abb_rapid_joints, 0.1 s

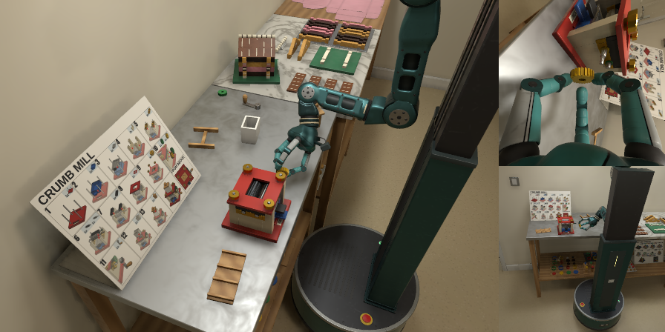R joints -1 -13 108 39 -108 -29, 318 188 922, 33 81 -48, 80 4 60, 22, tips 0 -26 151, 23 13 151, -5 3 143. Torso joints 797. Base. Camera 89 965 1700, 28 -67 -69, -92 -39 0
MoveAbsJ [-0.6,-13.4,107.6,39.3,-108.1,-28.6], vmax, fine, tool0;
g_MoveTo 22.0;
Set_thumb [0.0,-25.7,151.5];
Set_index [22.8,13.2,151.3];
Set_middle [-5.1,3.0,143.5];
Set_torso [797.1];
Set_base [0.0,0.0,0.0];

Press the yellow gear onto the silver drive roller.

MoveAbsJ [0.2,-13.4,107.1,44.3,-109.3,-20.5], vmax, fine, tool0;
g_MoveTo 6.9;
Set_thumb [0.0,-9.1,144.6];
Set_index [2.0,1.3,141.3];
Set_middle [-5.0,3.1,143.6];
